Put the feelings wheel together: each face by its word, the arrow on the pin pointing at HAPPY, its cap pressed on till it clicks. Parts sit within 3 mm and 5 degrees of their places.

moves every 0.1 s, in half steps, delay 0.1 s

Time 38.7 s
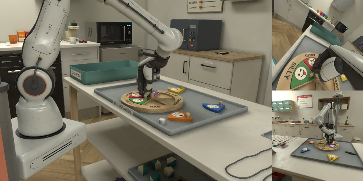C516 R511578519494600505463493593003t523552676i534577678m509577678r486559584l470558576e446468463

hold
R498502499t500501500i499498499m500499500
Rt499500500i500499500m500499500
R498500499t500499500i500501500m500501500
R498494499t500498500i500502500m500502500
R498480499t500497500i500503500m500503500
R501462502t500497500i500503500m500503500
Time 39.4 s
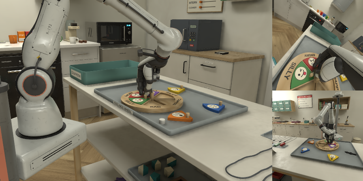C516 R511578519494600505463493593006t523551676i534579678m509578678r486559584l470558576e445468463

R514440510t500491500i500511500m500511500r500499503l500499502
R528428523498500499500t499490501i500512500m500512500r500501505l500498506
R550448547t499494501r500500505
R572478566498500499500r500500504l501499505
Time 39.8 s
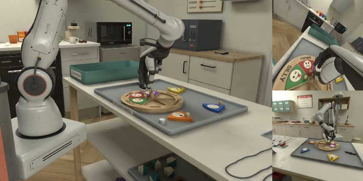C516 R514567522495600505463494593025t522543676i534589678m509589678r486559587l469556579e443467463

R582500575496500499500r500500503
R583502576497502495500i499500500r500500502l501500502
R582500575r500499502
R582500573499502496500l500500501
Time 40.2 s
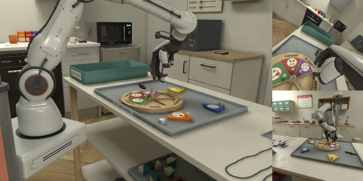C516 R531564537495600502463497593030t521541677i534593678m509592678r486559591l470555584e458475471

R583502571500502494500r500499501
R579502570r500499501
R569502561502500494500
R559506552500500494500
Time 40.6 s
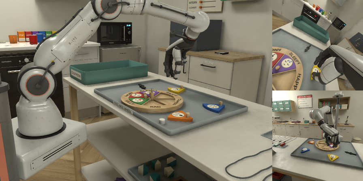C516 R549564552497600500463499593030t521541677i533593678m509592678r486557593l470555585e474490481

R550508547
R539528537
R526552523
R514554510
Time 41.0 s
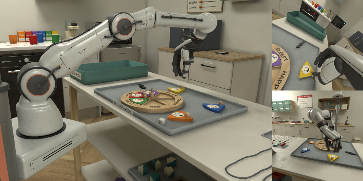C516 R560567562499600499463500593030t521541677i533592678m509592678r486557594l470555585e485508489

R505536504
R499516502
R498504499
hold
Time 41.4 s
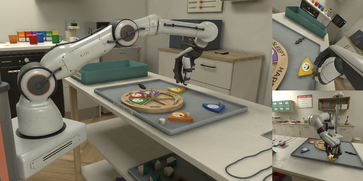C516 R562575564499600500463500593030t521541677i533592678m509592678r486557594l470555585e487512490

hold
hold
R498504501t500503500i500497500m500498500
R495510503499502498500t500506500i500494500m500495500
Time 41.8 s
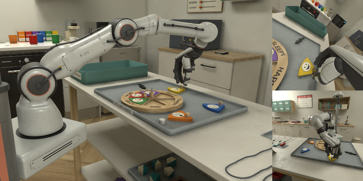C516 R562575564500600500463500593030t521541677i533592678m509592678r486557594l470555585e487511489

R495518503t500506500i500494500m500495500
R496520501500500500500t500506500i500493500m500495500
R498520499t500506500i500493500m500495500
R499514498t500506500i500493500m500495500
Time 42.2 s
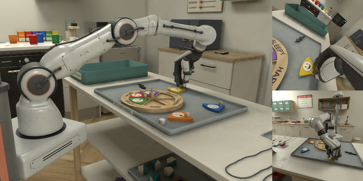C516 R562580565500600500464500593015t522548677i533584679m509586678r486557594l470555585e486510490

R499506498t500506500i500493500m500495500
Rt500506499i500493499m500495499
R498502499t500507499i500498499m500494500
Rt500503499i500496499m500499500
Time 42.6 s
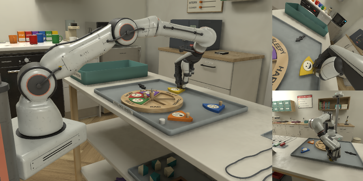C516 R562581564500600500464500593004t522553677i534578679m509580678r486557594l470555585e487511490

Rt500507498i499495499m500499499r500500498l501501498
R498498499t500508497i499494498m500498498r500500496l501501496
R498494499r500500496
R498480499r500500496l501500496
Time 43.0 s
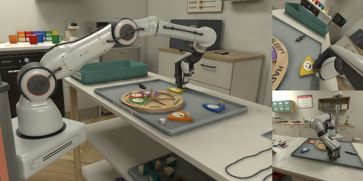C516 R562581565500600500464500593002t521555677i534576679m509579678r486557590l470556582e487511490

R497466497501504498500t501506498r500500496l500501497
R490458491501518498500t501505499i499497499r500500496l500501497
R484456483501532498500m500498499r499501497l500501497
R479462479502540499500r499502498
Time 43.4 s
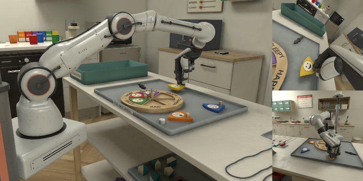C516 R562576564500600500469500595002t521555677i535576678m509579678r486557586l470557578e484505488

R476480476503546497500t501507498m500497499
R475494472503550497500i498496499r500502498l500501499
R474496469503556497500
R472496468503562497500m500497498r500501498l500500498
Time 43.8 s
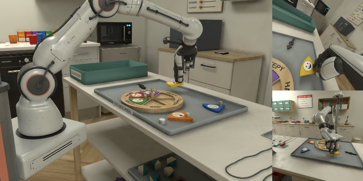C516 R557571558502600501508498600002t521555677i534576679m509580678r486559583l469558576e470486481

R470496468503564497500t502507498
R470496468503562497500
R473498471503556497500
R477498474501548496500
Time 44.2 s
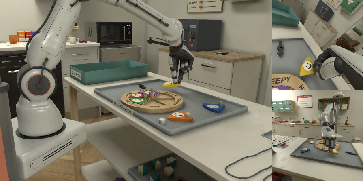C516 R551571551504600503552495585002t522555677i534576679m509580677r486560582l469558574e453473474

R480498477501542498500
R482496482501538498500
R484496485501532498500
R488496486501528498500
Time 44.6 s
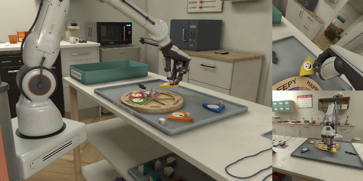C516 R547571547506600504576493564002t522555677i534576679m509580677r486560582l469558574e442468470

R488498486500528500500
R486498485500530500500
R486498485502530499500
R486498485502530499500
